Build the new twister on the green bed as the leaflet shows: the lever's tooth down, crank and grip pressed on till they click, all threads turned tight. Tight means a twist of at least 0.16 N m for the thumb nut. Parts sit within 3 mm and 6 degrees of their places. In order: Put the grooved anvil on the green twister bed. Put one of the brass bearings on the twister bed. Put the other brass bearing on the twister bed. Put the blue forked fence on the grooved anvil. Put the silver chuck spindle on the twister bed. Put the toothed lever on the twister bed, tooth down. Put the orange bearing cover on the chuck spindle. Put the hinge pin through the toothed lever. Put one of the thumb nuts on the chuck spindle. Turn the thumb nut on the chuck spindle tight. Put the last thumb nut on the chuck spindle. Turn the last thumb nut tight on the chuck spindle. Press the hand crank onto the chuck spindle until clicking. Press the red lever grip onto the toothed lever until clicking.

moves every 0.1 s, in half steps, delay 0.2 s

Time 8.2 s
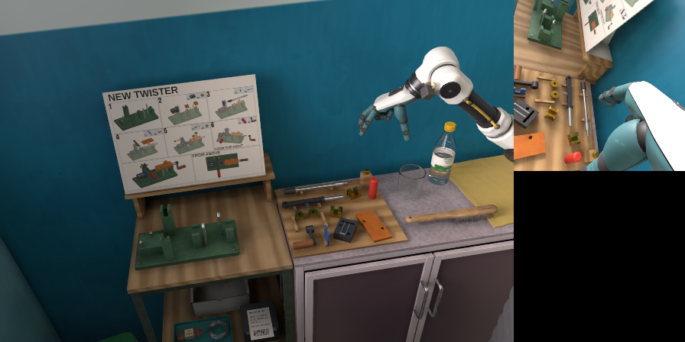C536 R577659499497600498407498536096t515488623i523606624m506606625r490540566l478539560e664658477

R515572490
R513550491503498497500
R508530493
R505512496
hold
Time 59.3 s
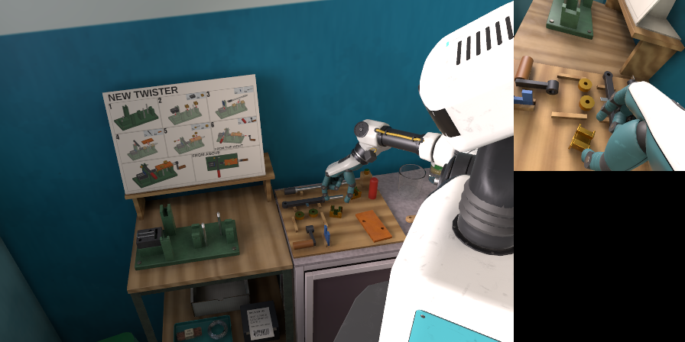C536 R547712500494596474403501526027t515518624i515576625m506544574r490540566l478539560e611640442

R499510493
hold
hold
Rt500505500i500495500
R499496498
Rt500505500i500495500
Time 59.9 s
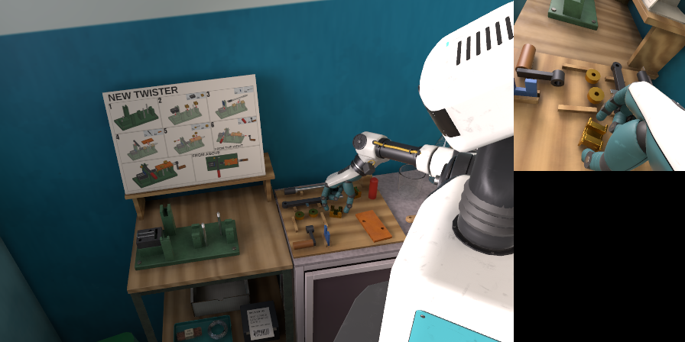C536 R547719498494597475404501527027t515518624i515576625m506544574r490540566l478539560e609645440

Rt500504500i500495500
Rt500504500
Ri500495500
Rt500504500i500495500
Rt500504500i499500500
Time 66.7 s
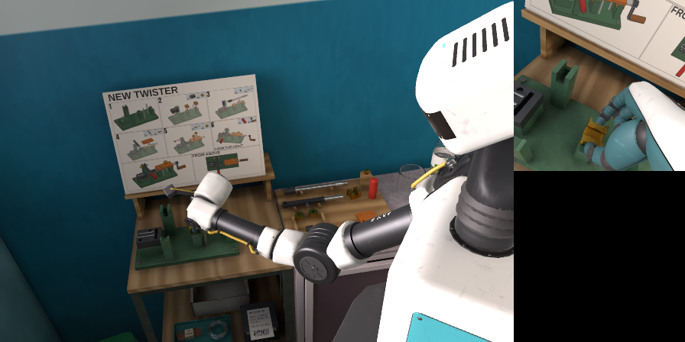C536 R444705472472596493483502598013t515526624i515564625m507545563r490543556l478542551e525663401

R503512497
R503512497
hold
hold
R502510499497502497500
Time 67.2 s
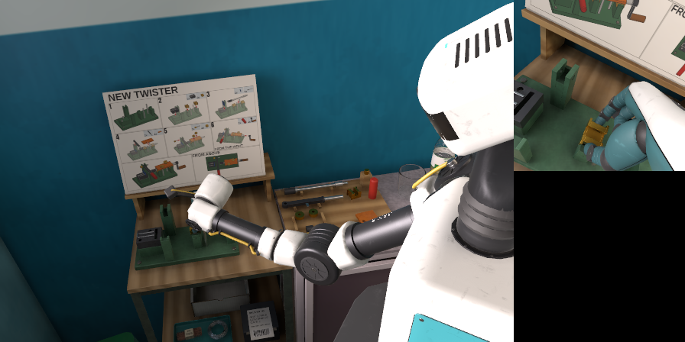C536 R444705472471596494483501598013t515526624i515564624m507545563r490543556l478542551e525663401

R503508500499506498500
R501504502499508498500
R503502500
R504500499500500497500
R503500495500492497500
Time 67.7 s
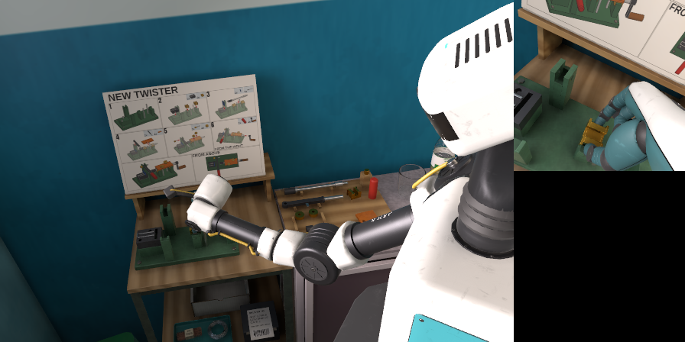C536 R444705472471596495486501599014t515525624i515563624m507545563r490543556l478542551e524663401

R502500493499486498500
R500500494
R500498497
R504498499500498500500
R506498500
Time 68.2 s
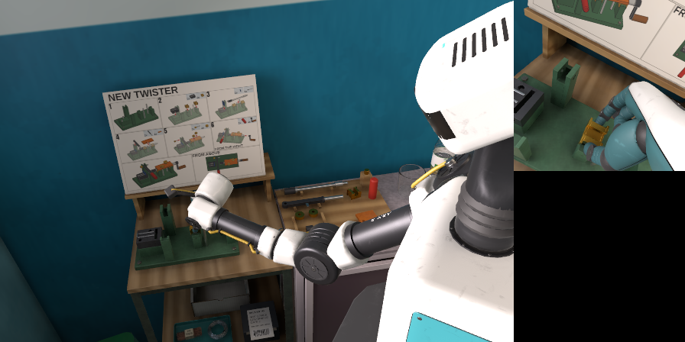C536 R444705472473596493480502598013t515526624i515564625m507545563r490543556l478542551e525663401

R503498503
R500498503500502500500
R497498500500506500500
R498498494500508500500
R502498490500510500500
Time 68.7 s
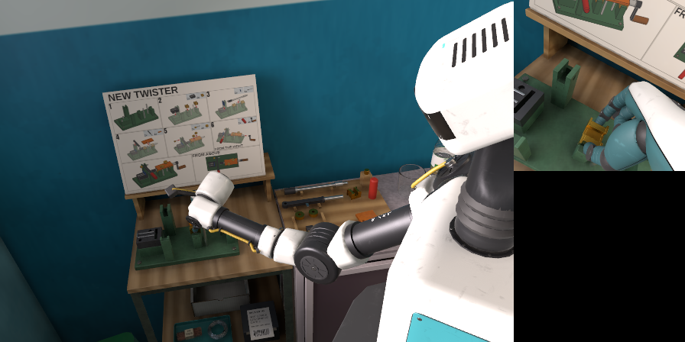C536 R444705473472596493480502598013t516526624i515564625m507545563r490543556l478542551e525663401

R504498489500508500500
R505498493
R505498496
R502498499499496498500
R499498498499494498500
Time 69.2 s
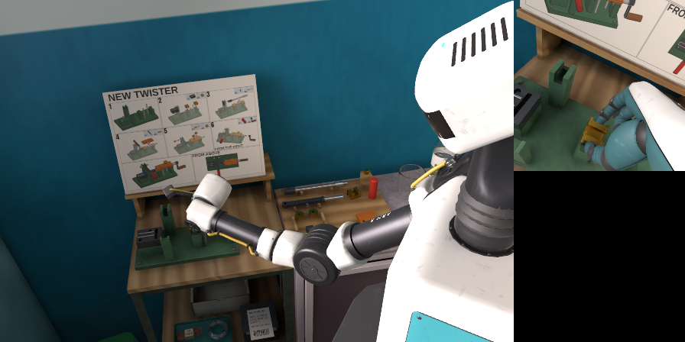C536 R444705472472596495486501599013t515528624i515566625m507545563r490543556l478542551e524663400

hold
R500498497500498500500
hold
hold
R500500497
R500504497
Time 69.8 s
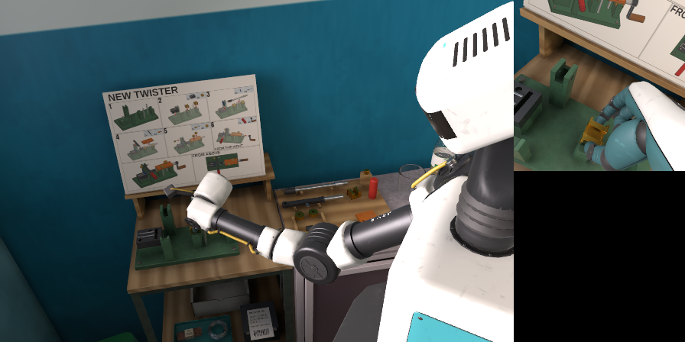C536 R444705472473596493483502599013t515528624i515566625m507545563r490543556l478542551e524663401

R500506497
R500510497
R500512497
R500512497
hold
hold
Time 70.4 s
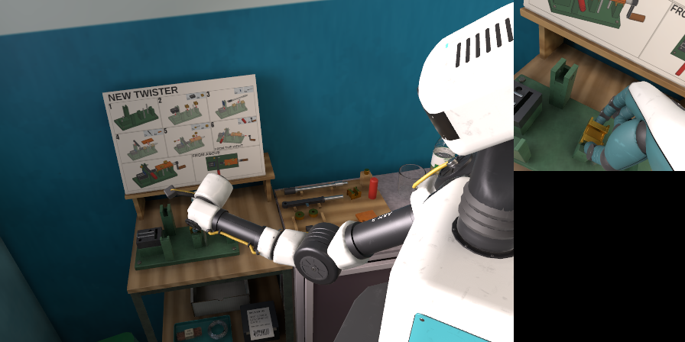C536 R444705472472596494483501599013t515527624i515565625m507545563r490543556l478542551e524663401

R500502497
R500494497
R500492497
hold
hold
hold
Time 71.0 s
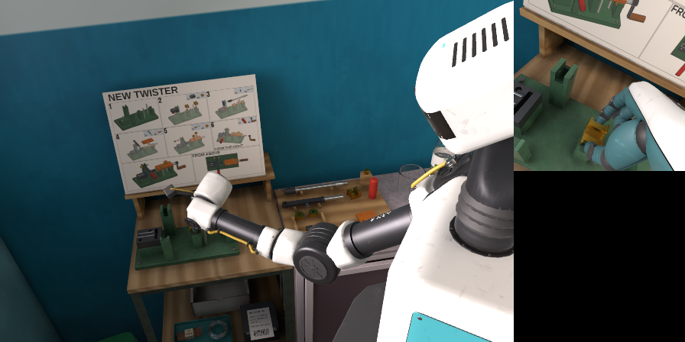C536 R444705473473596493483502599013t515528624i515566625m507545563r490543556l478542551e524663401

R500500497
R500502497
R500506497
R500508497
R500512497
R500514497
R499496498500500500500
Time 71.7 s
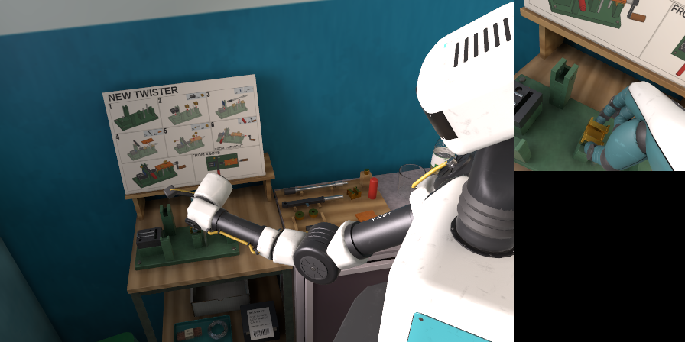C536 R444705473472596494483502599013t515527624i515565625m507545563r490543556l478542551e524663401

R500496497
hold
hold
hold
hold
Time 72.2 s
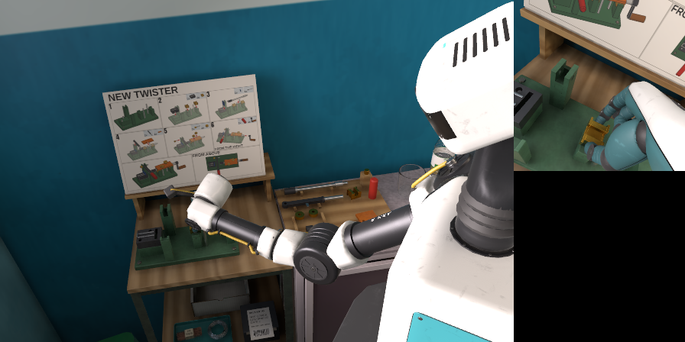C536 R444705473472596494483501599013t515527624i515565625m507545563r490543556l478542551e524663401

hold
R502500496
R502504496
R502508496
R502510496499500498500
R502512496
R502516496
hold
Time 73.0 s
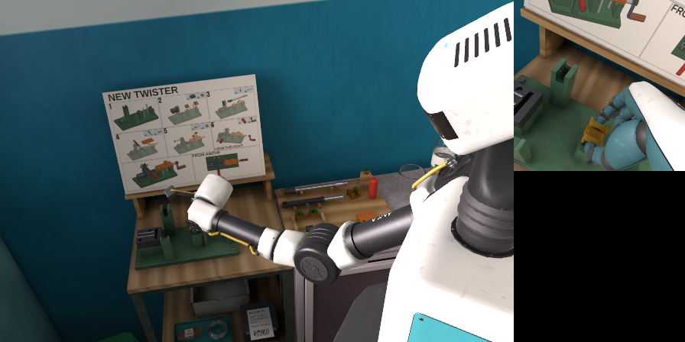C536 R444705473472596494483501599013t515527624i515565625m507545563r490543556l478542551e525663401

hold
hold
R503512497
R502508499499504498500
R503504500499506498500
R503502497499506498500
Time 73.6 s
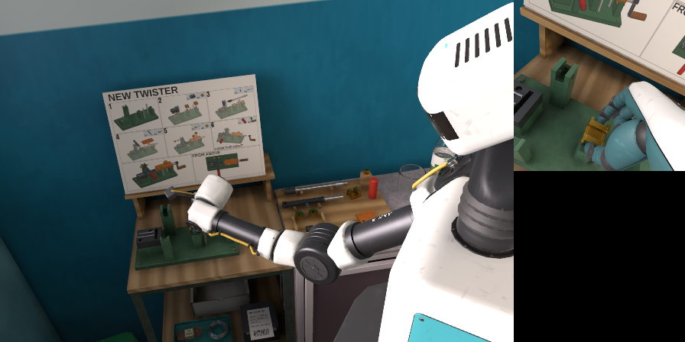C536 R444706473472596494484501599013t515527624i515565625m507545563r490543556l478542551e524663401

R503502497499500498500
R502500493499492498500
R503500492499486498500
R502500493
R502498496
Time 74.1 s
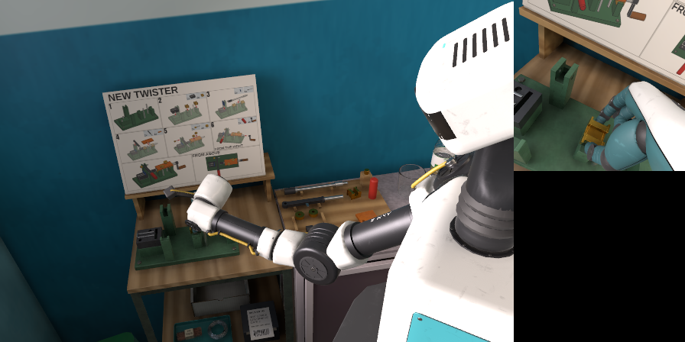C536 R444705472472596493481501598012t515528624i515566625m507545563r490543556l478542551e525663401

R503498497
R506498500
R501498502
R498500501t500517494i503484496
R497498497500504500500
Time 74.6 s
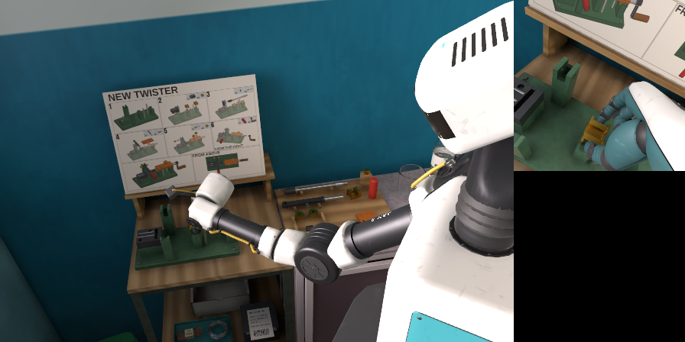C536 R444705473473596493480502598012t515528624i515566625m507545563r490543556l478542551e525663401

R498498494500508500500
R499498490500510500500
R502498490500510500500
R505498493
R505498496
